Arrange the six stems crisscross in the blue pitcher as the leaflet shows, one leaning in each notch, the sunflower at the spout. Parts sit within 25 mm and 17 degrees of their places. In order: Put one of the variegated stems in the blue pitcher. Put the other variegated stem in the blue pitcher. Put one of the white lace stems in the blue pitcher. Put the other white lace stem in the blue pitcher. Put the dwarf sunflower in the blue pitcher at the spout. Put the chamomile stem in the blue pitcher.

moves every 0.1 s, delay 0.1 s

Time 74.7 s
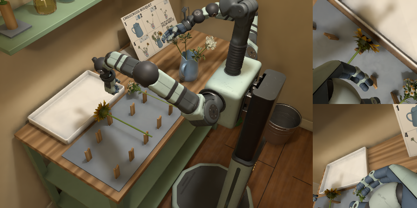C545 R514716572445524420440555558020t512523605i520555605m505556605r491534556e626703609 L459740517544557569531418548020t512477604i520445606m506444605r492466555e497667447

R456519473493508485500e436477496
R460521477494508486500
R466520481494507487500
R476516486496505490500
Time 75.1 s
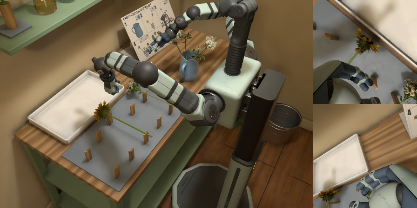C545 R496725562442529424460571558020t512523605i520555605m505556605r491534556e600692608 L459740516544557569531418548020t512477604i520445606m506444605r492466555e497667447

R486510491498503494500
R495504496499502498500
hold
hold
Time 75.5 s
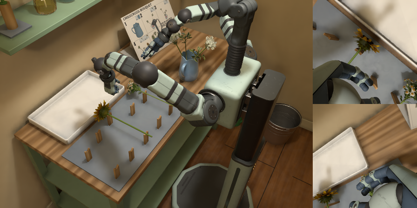C545 R490729559441531425469576557020t512523605i520555605m505556605r491534556e590689605 L459740516544557569531418548020t512477604i520445606m506444605r492466555e497667447

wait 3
R501500500
hold
hold
R501499500
hold
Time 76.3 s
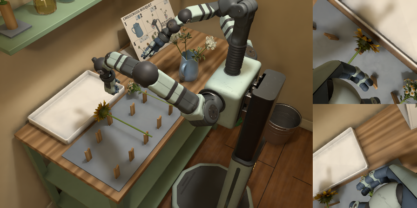C545 R490729560441531425469576557020t512523605i520555605m505556605r491534556e590690605 L459740516544557569531418548020t512477604i520445606m506444605r492466555e497667447

hold
B496504506
B486512519
B474522536
B467528547
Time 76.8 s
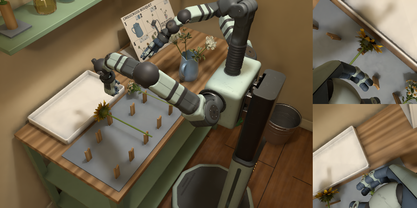C545 R489729557443530424467577555020t512523605i520555605m505556605r491534556e588690602 L459741513542558570530418550020t512477604i520445606m506444605r492466555e498667442

B466529548
B471525539
B483515523
hold
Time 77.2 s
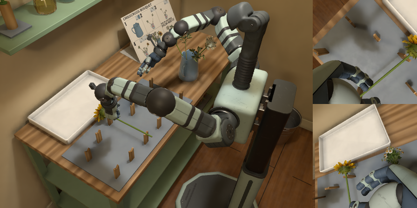C545 R487728521453532418460576552020t512523605i520555605m505556605r491534556e578689584 L463740474533557576523418552020t512477604i520445606m506444605r492466555e510667413

hold
hold
hold
hold
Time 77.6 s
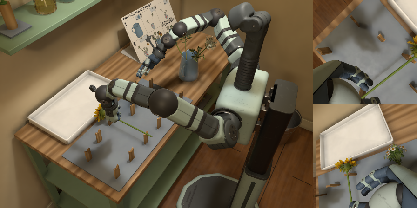C545 R486730523454530417460577550020t512523605i520555605m505556605r491534556e578690582 L463741476532558575522418553020t512477604i520445606m506444605r492466555e511667412

hold
hold
hold
hold
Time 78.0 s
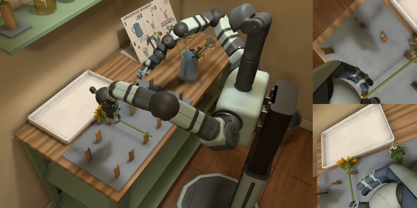C545 R487728520454531417460576551020t512523605i520555605m505556605r491534556e577690582 L463740472532557576523418552020t512477604i520445606m506444605r492466555e512667411

hold
R495508495500502497500
R488517490499504492500
R479528486498506487500
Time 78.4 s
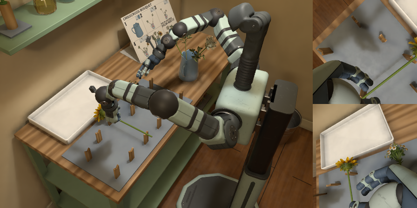C545 R485730521454531417461577551020t512523605i520555605m505556605r491534556e576690581 L463740473532557575523418553020t512477604i520445606m506444605r492466555e511667411

R473534485498507484500
R470536483498508483500
R471536482498509483500
R472536481497510484500
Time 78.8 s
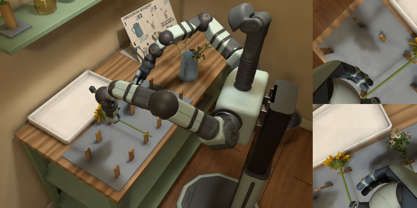C545 R475743515454539420484584551020t512523605i520555605m505556605r491534556e560691571 L463740473532557575522418553020t512477604i520445606m506444605r492466555e511667411

R473537482496511485500
R476540484495511485500
R481542487494510486500
R488537490495508489500
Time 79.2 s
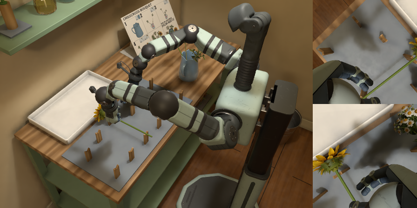C545 R463759507452546425511588547020t512523605i520555605m505556605r491534556e544698555 L463740473532557576523418553020t512477604i520445606m506444605r492466555e512667411

R495527494496506493500
R500513497497503496500
R502503500499501499500
R502499500
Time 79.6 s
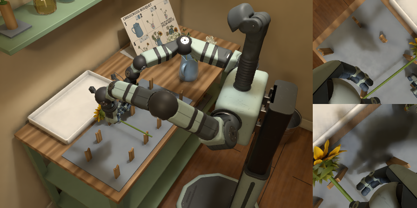C545 R459772504452547426526588539020t512523605i520555605m505556605r491534556e538706547 L463740473532557576522418553020t512477604i520445606m506444605r492466555e512667411

hold
R500500500
R497505497
R495509492
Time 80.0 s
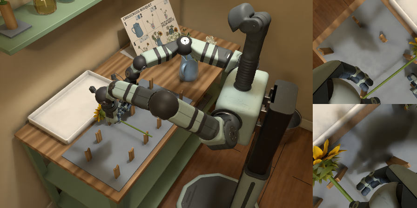C545 R459772504451547426526588539020t512523605i520555605m505556605r491534556e538706546 L463740473532557576523418553020t512477604i520445606m506444605r492466555e512667411

R495510490
R495508490
R496506492
R497505493
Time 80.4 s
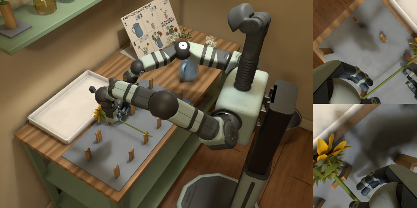C545 R456776500452547426526588539020t512523605i520555605m505556605r491534556e536709541 L463740473532557576522418553020t512477604i520445606m506444605r492466555e512667411

hold
R501500499
hold
Rt500506500i500496500m500496500
Rt500507500i500495500m500495500
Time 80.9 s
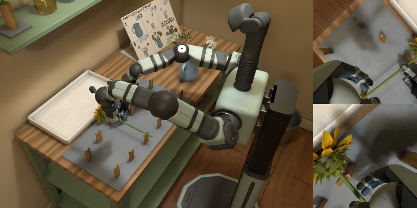C545 R454777499452547426526588539020t512523605i520555605m505556605r491534556e535710538 L463740473532557576522418553020t512477604i520445606m506444605r492466555e512667411

Rt500507500i500495500m500495500
Rt500507500i500494500m500494500
Rt500506500i500494500m500494500
Rt500507500i500494500m500494500
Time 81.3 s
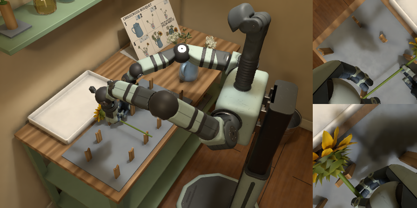C545 R454777499451547426526588540007t512530605i520549606m505550606r491534556e535710538 L463740473532557576523418553020t512477604i520445606m506444605r492466555e512667411

Rt500505498i500498499m500499499
Rt501505498r500500499
Rr500500498
Ri499498499
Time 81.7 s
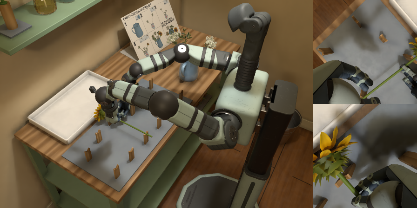C545 R454777499451547426526588539004t512532606i521548606m505548606r491534556e535710538 L463740473532557576523418553020t512477604i520445606m506444605r492466555e512667411

Rm500498499
hold
hold
R503500502
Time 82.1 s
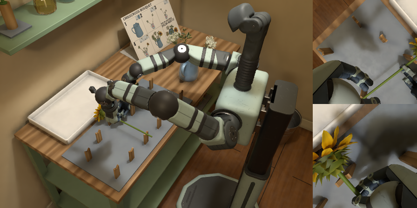C545 R454777498452547426526588540004t513532605i520548606m505549605r491534554e535710538 L463740473532557576522418553020t512477604i520445606m506444605r492466555e512667411

hold
hold
hold
R503491501
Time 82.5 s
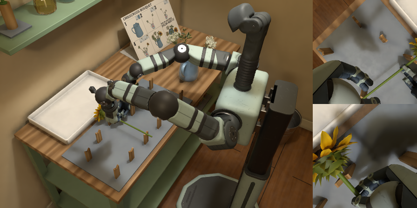C545 R454777499452547426525588539004t513531605i520548606m505548605r491534554e535710538 L463740473532557576522418553020t512477604i520445606m506444605r492466555e512667411

R502482502500500501500
R501470504501500504500
R500464506502501506500
R498456512503502509500
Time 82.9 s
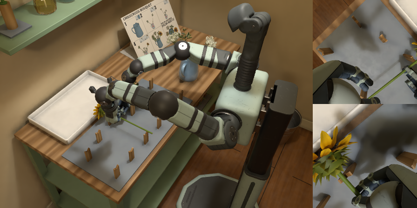C545 R454771499451547427524588540004t513532605i520548606m505548605r491534554e536706540 L463740473532557576522418553020t512477604i520445606m506444605r492466555e512667411

R497453518504502511500
R495451522504502512500
R495452524504502511500
R495454525505502510500
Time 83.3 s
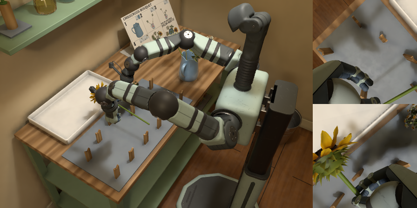C545 R452752506442542431512589544004t513532605i520548606m505548605r491534554e541696547 L463740473532557576522418553020t512477604i520445606m506444605r492466555e512667411

R496455526505502510500
R496455528505503511500
R497456528505503511500
R498459527504502510500
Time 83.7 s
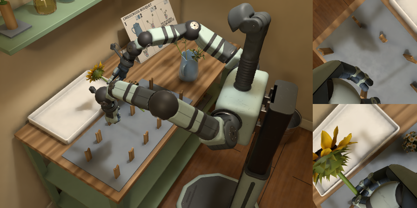C545 R449733517434538435501587550004t513532605i520548606m505548605r491534554e547687551 L463740473532557576522418553020t512477604i520445606m506444605r492466555e512667411

R499465524504502508500
R500475517503502506500
R500484511502501504500e501500502
R501492505
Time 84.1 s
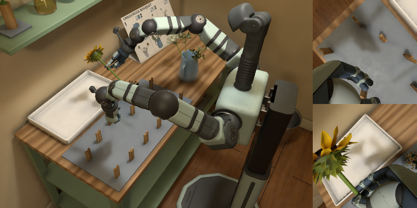C545 R448718527427533440492583555004t513532605i520548606m505548605r491534554e552681553 L463740473532557576523418553020t512477604i520445606m506444605r492466555e512667411

hold
hold
hold
hold
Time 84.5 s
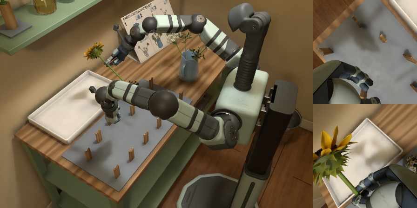C545 R448717528427533440491582556004t513532605i520548606m505548605r491534554e552681554 L463740473532557576522418553020t512477604i520445606m506444605r492466555e512667411

hold
hold
R501500499
hold
hold
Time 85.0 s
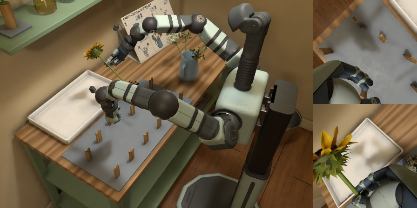C545 R448717528427533440491583556004t513532605i520548606m505548605r491534554e552681554 L463740473532557576523418553020t512477604i520445606m506444605r492466555e512667411

hold
B497499496
B490496484
B479492466
B468488450
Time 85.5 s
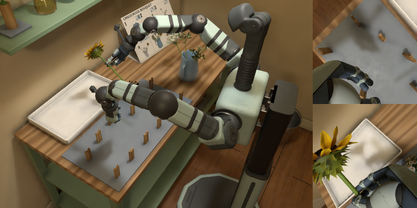C545 R449717530426533441492582556004t513532605i520548606m505548605r491534554e555681555 L464741475533557575523418552020t512477604i520445606m506444605r492466555e512667412

B461486439
B457485432
B457485431
R499501498 B461486438
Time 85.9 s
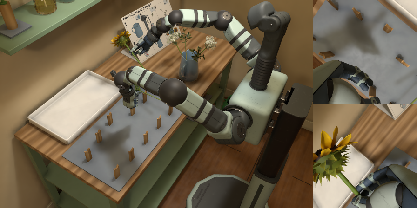C545 R480716554417532454501583556004t513532605i520548606m505548605r491534554e587681560 L485740497545557568532418548020t512477604i520445606m506444605r492466555e521667426

B468489449
B476492462
B488496481
hold
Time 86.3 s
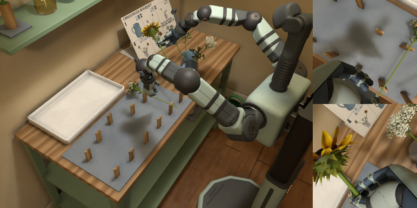C545 R510716570411532467509583556004t513532605i520548606m505548605r491534554e616682559 L507740513555558561539418542020t512477604i520445606m506444605r492466555e531667438

hold
hold
hold
hold
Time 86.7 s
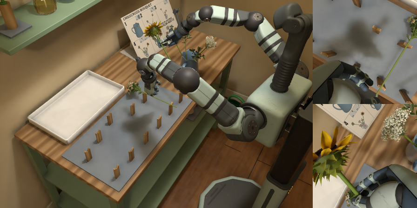C545 R510717571411533468511583555004t513532605i520548606m505548605r491534554e617682559 L506741514556557560539418542020t512477604i520445606m506444605r492466555e531667439

hold
hold
hold
hold
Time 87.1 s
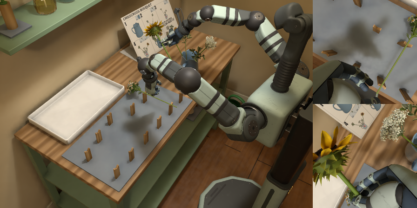C545 R512716570411532468510582556004t513532605i520548606m505548605r491534554e618681559 L507740513556557560539418542020t512477604i520445606m506444605r492466555e531667438

hold
R505491505501500502500
R508481512502500503500
R511472521504500505500
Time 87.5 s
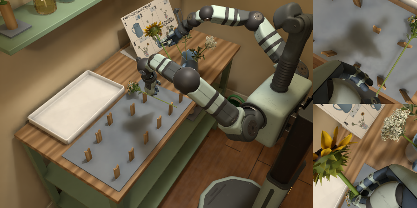C545 R511716571411532468510582556004t513532605i520548606m505548605r491534554e618681560 L507740513556557560539418542020t512477604i520445606m506444605r492466555e531667438

R514466527506501507500
R517463530507501509500
R519462531507501510500t499504499m500499500r500501499
R521463531507501511500
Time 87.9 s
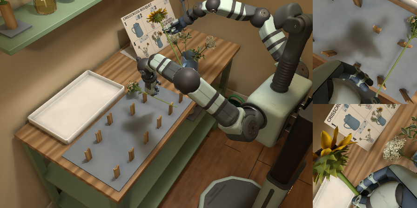C545 R516703581408526471503578562004t513532605i520548606m505548605r491534554e625678562 L507740513556557560539418542020t512477604i520445606m506444605r492466555e531667438

R522465531508501512500
R524467530508501512500
R523471527507501511500
R519478521505500509500
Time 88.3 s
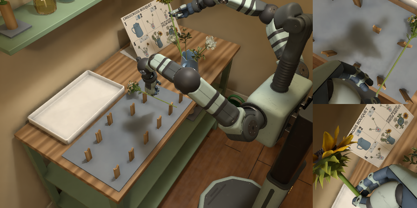C545 R525688595404514475492571570004t512532605i520548606m505549606r491535553e637677566 L507740513556557560539418542020t512477604i520445606m506444605r492466555e531667438

R514486514504500506500
R508493506502500503500
R503497501t501504499
hold
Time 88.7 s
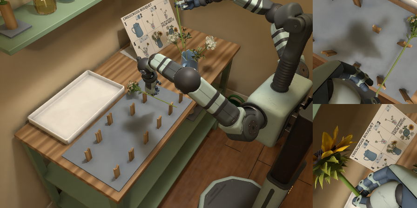C545 R531681602403506476485565574004t512532605i520548606m505549606r491535553e643677569 L507740514556557560539418542020t512477604i520445606m506444605r492466555e531667438

hold
hold
hold
R510504505503501503500
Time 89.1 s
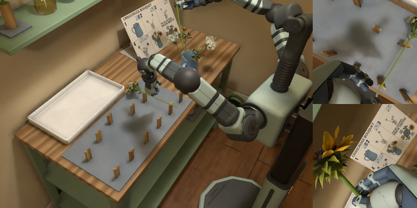C545 R530681601403506476485565574004t512532605i520548606m505549606r491535553e643677569 L507740514556557560539418542020t512477604i520445606m506444605r492466555e531667438

R520510512506502506500
R531515517509503510500
R537518518511503512500
R540521517512502514500
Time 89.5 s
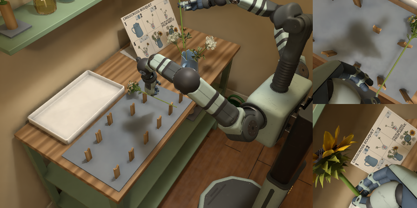C545 R537684606402500478483558579004t512532605i520548606m505549606r491535553e653683573 L507740513556557560539418542020t512477604i520445606m506444605r492466555e531667438

R540522516513500514500
R542523514514499514500
R543521513513500514500
R545523512513501514500
